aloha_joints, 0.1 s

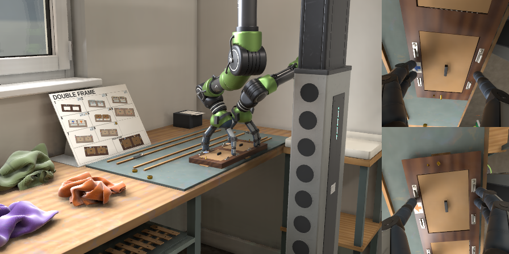R joints -59 -25 93 -44 -61 -104, 244 -98 49, 0 -15 -99, -100 1 0, 114, tips 0 -66 145, 12 66 147, -12 64 146. L joints -33 -11 84 18 -109 35, 246 88 51, 0 10 -100, -100 0 0, 112, tips 0 65 145, 12 -64 147, -12 -64 147. Torso joints 825. Base. Camera -673 1575 508, 57 -80 -21, -82 -58 0
[-0.579, -0.190, 1.458, 0.312, -1.899, 0.619, 0.89, 0.000, 0.065, 0.145, 0.012, -0.064, 0.147, -0.012, -0.064, 0.147, -1.034, -0.429, 1.625, -0.775, -1.064, -1.809, 0.90, 0.000, -0.066, 0.145, 0.012, 0.066, 0.147, -0.012, 0.064, 0.146, 0.825, 0.000, 0.000, 0.000]

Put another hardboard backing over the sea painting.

[-0.569, -0.200, 1.484, 0.317, -1.916, 0.609, 0.89, 0.000, 0.065, 0.145, 0.012, -0.065, 0.147, -0.012, -0.065, 0.147, -1.030, -0.439, 1.643, -0.771, -1.058, -1.812, 0.89, 0.000, -0.066, 0.145, 0.012, 0.064, 0.147, -0.012, 0.064, 0.146, 0.825, 0.000, 0.000, 0.000]
